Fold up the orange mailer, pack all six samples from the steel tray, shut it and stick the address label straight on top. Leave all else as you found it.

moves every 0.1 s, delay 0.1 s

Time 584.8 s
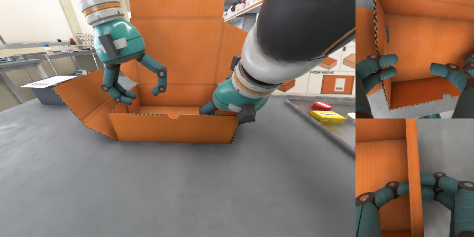C535 R532545310503584554600500495004t500491628i512512630m488512630e590451282 L485531313525597507597475495048t500531629i512468631m488465633e402468277 E500534

L498502499m500502499
L497501499m500502499
L497501498m500503499
L496503498
L497510498499499498500
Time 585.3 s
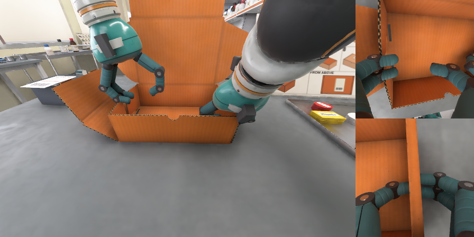C535 R532545310503584554600500495004t500491628i512512630m488512630e590451282 L483531313526596507597475495046t500531629i512469631m488469631e400468276 E500534

L498515498498499497500m500501500
L499514497
L500514497
Lm500497503
Lm500496503
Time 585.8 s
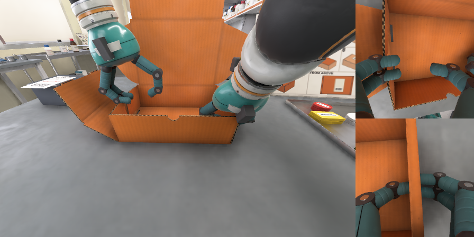C535 R532546310503584554600500495004t500491628i512512630m488512630e590451282 L483532313526596507596474496042t500531629i512471629m488473628e400469276 E500534

R500503501t500512492i500487492m500487492 Li500497503m500495504
R501508503503498500500t500509494i500490494m500490494
R501513505505496500500t500506497i500492496m500492496 Li500496504m500494505
R501516505t500505498i500493497m500494497
R502518504t500503499i500494498m500495498 L501513497498499497500m500494504
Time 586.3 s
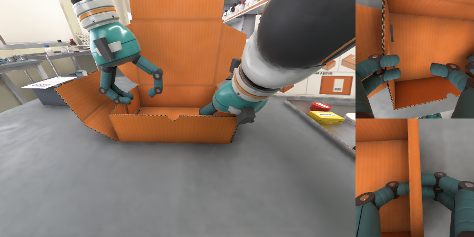C535 R532546310502583555600500498004t500491627i512512630m488512630e590452283 L483532314526596507597474496044t500531629i512470630m488472629e400469276 E500534

R502518504504499501500t500502499i500495498 Lm500494504
Rm500496499 Lm500493504
Rt500501500i500495499 Lm500493505
Ri500496499 L500513497i500498502
Lm500492505
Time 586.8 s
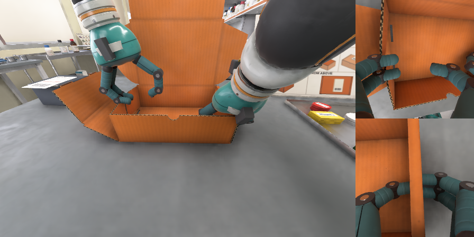C535 R531547310502584554600500497005t500491627i512513630m488513629e590452283 L483532314526596507597474496045t500531629i512469631m488471630e400469277 E500534

Rm500496499 L500513497
Rt500500501m500496500 Li500499501
R502515504t500501500i500495499m500496499 L500511497
R500508502t500504498i500492498m500493498 L500503497
R498502500t500506496i500491497m500492497 L500490497m500492504
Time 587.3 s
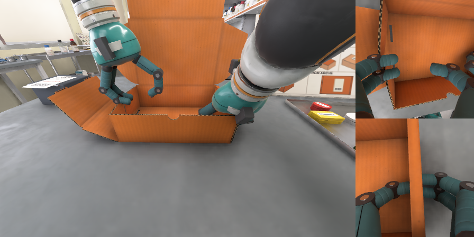C535 R531546310502584554600500497005t500490628i512512630m488513630e590452283 L483532313526596505597474496046t500531629i512468632m488469632e400468276 E500534

R498501500m500492497 L500472494i500500499m500494503
L498457491i500502499m500501499
Rt500507496 L491457489501500497500i500502499m500505497
L481465491500500495500i500501499m500505496
L467481497501501491500
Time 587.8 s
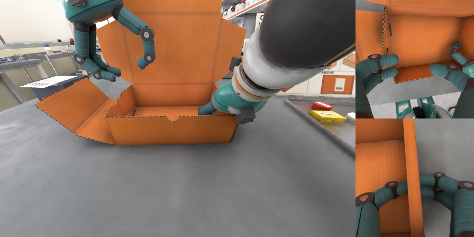C535 R531546310501582557600500498004t500490628i512511630m488512630e590452283 L480513308530595507595470496046t500531629i512469631m488467632e395461273 E500534

L456496502502502486500m500502499
L451503503503503484500
L451505504504503484500
L453511504504503485500
L456519503503503485500
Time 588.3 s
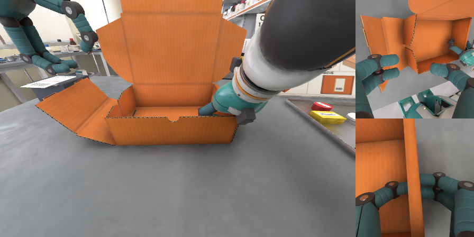C535 R531546310501582557600500498004t500490628i512511630m488512630e590452283 L456511310554583511584447490045t500531629i512469631m488469631e375460250 E500534

L462529501503502484500
L471534500503502486500
L484523500502502492500
hold
hold
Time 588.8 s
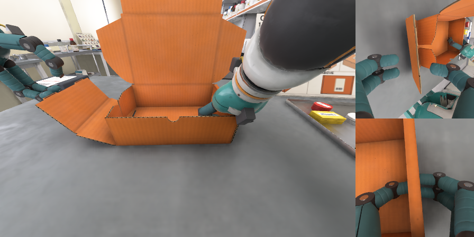C535 R531546310501582557600500498004t500490628i512511630m488512630e590452282 L440522310572568513570430485045t500531629i512469631m488469631e367466236 E500534

L501502500
hold
L500502500
L501502500
L501503500
L501502500
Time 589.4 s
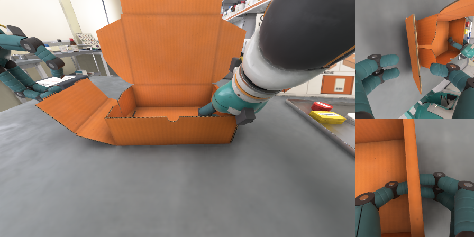C535 R531546310501582557600500498004t500490628i512511630m488512630e590452282 L441523310572569513570430485045t500531629i512469631m488469631e367467236 E500534

hold
hold
L499503499
L494513497500498501500e498498496
L489524494500497501500e497500493
L487529493500497501500
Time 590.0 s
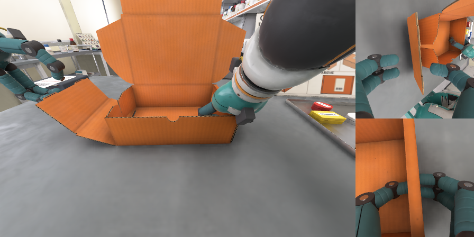C535 R531546310501582557600500498004t500490628i512511630m488512630e590452283 L440525310571569514571431486045t500531629i512469631m488469631e367466235 E500534

L490528494500497501500
L507523496
L525515499
L535501501500500500500t500501501
L537488502
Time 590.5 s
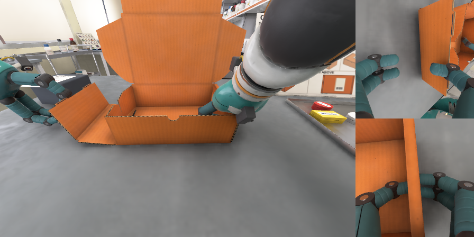C535 R531545310501582557600500498004t500490628i512511630m488512630e590452283 L441537307570570517572431488045t500531629i512469631m488469631e367470235 E500534

L536481502500500499500
L536480501
L537479502500499503500e510490521
L539480502500498509500
L538486503499497517500t500499500
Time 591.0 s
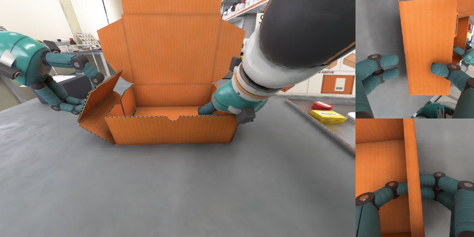C535 R531546310501582557600500498004t500490628i512511630m488512630e590452282 L463526308568571517573433489046t500532630i512469631m488469631e373467247 E500534

L534496503498495523500
L521503504499493526500
L509509504500493527500t500499500i500501500m500501500
L503516503501494524500
L502520502501495518500
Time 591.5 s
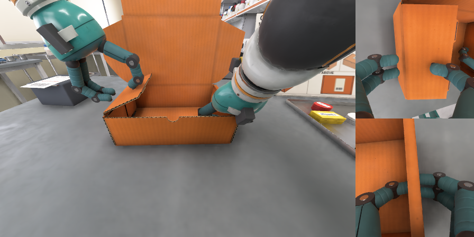C535 R531546310501583556600500498005t500490628i512511630m488512630e590452282 L475527309529593520596471497044t500531629i512470631m488470631e391464269 E500534

L501514501501497511500
L500506501
Lt500500501
hold
hold
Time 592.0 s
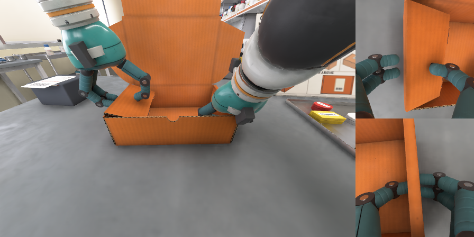C535 R531546310501583556600500498004t500490628i512511630m488512630e590452282 L475532309516596523599484500043t500530629i512470631m488470631e395465273 E500534

L499509500504498506500
L498517501509497511500t500497500i500503499m500503499
L499518501513497511500t500496499e515507511
L498516500516497508500i500503499e511509507
L497512500517499504500m500502500e505512503
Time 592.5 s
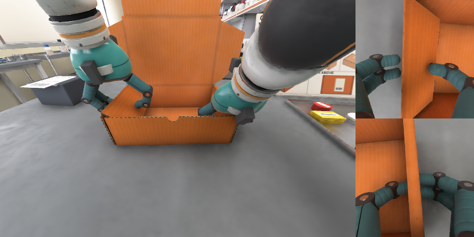C535 R531546310501583556600500498004t500490628i512511630m488512630e590452283 L475537310503594535600496502039t500528629i512472630m488472630e400467276 E500534

L497510500516500502500t500498500i500502500e501514500
L497509500511500501500
L497507500506500500500t500498500m500501500
L496508499503500500500i500501500m500501500
L495509499m500501500
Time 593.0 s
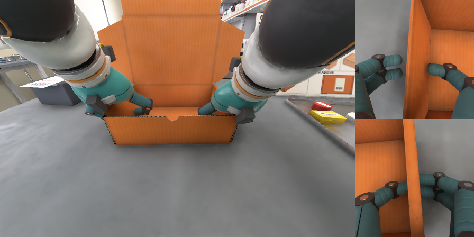C535 R531546310501583556600500498004t500490628i512511630m488512630e590452283 L473541310499582557600498503036t500527628i512475630m488474630e401473276 E500534

L495509500t500497500i500501500m500502500
L495508500t500496499
L494508500t500495499i500502499m500502499
L494507500t500493499i500504499m500503499
L495506500t500493499m500503499
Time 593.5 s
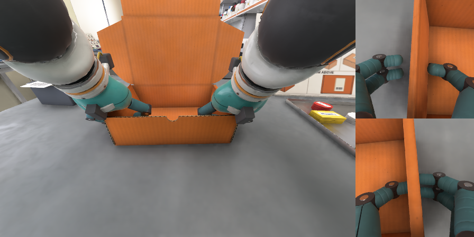C535 R530546310501583556600500498005t500490629i512511630m488512630e590452283 L472544310500582558600498503033t500527628i512476629m488477629e400474275 E500534

Lt500493498i500503499m500503499
Lt500492498i500503499m500503499
Lt500492498i500504500m500504500
Lt500491498i500504500m500504500
Lt500491497i500504500m500504500
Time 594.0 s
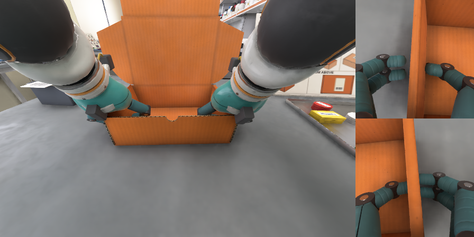C535 R530546310501583556600500498004t500490629i512511630m488512630e590452283 L472544310499582557600499503025t500523629i512481628m488481628e400474276 E500534

Lt500490496i500504499m500504499
Lt500490496i500504499m500504499
Rt500508495i500494497 Lt500489495i500505499m500505499
Lt500489495i500505499m500505499
Lt500488495i500505499m500505499
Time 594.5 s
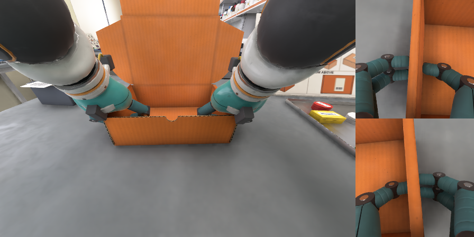C535 R530546310501583556600500498004t500490629i512511630m488512630e590452283 L472544310499582557600499503015t500519629i512486628m488486628e400474276 E500534

Lt500487493i500506498m500506498
Lt500487493i500506498m500507498
Lt500486492i500507497m500507497
Lt500486492i500507497m500508497
Lt500486491i500508497m500509497
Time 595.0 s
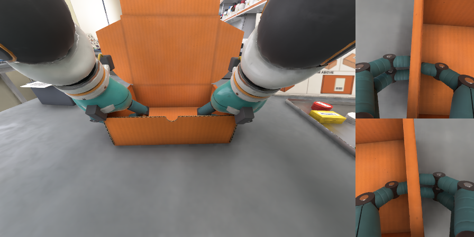C535 R530546310501583556600500498004t500490629i512511630m488512630e590452283 L472544310498583556600499504010t500515629i512489628m488488628e400474276 E500534

Lt500485491i500509497
Lt500485490m500510496
hold
Lt500484489i500510496m500510495
hold
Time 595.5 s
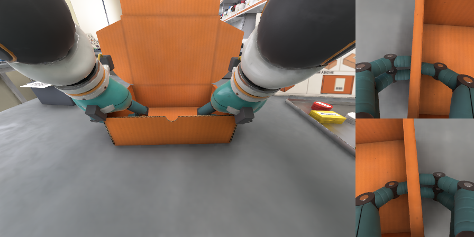C535 R530546310501583556600500498004t500490629i512511630m488512630e590452283 L472544310498583556600500504008t500514630i512489628m488489628e400474276 E500534

L498508501t500486491i500508497m500508497
L500514501t500489493i500505498m500506498
L500517501t500492495i500504499m500504499
L500519501t500495497i500502500m500503500
L499519501t500497497i500502500m500502500
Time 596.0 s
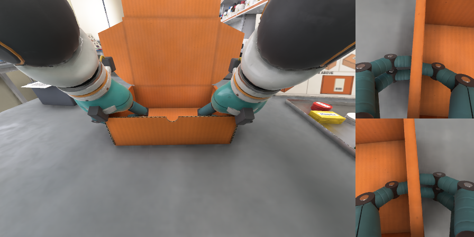C535 R531546310501583556600500498004t500490629i512511631m488512630e590452283 L472546310498583556600499504005t500511629i512489628m488489629e401475276 E500534

L499518501t500498498i500502500m500502500
Lt500499498i500502500
Lt500499499i500502500m500502500
Li500502500
hold
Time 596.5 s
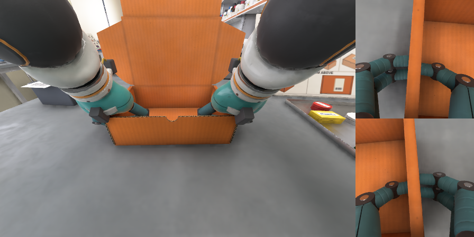C535 R530546310501583556600500498004t500490629i512511631m488512630e590452283 L472546310499584554600499504006t500511628i512488629m488487629e401475276 E500534

Li500502500
R500501502500500500500 Lm500502500
hold
hold
hold
